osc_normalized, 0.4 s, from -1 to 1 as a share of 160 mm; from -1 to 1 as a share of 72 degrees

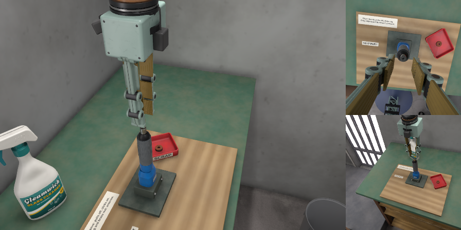R 793 -19 325, 1 0 -100, 0 -100 0, 40. Camera 555 454 727, 25 -74 -62, -95 -32 0

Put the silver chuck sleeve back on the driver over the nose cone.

[-0.202, -0.004, 0.364, 0.000, 0.000, 0.000, 0.55]
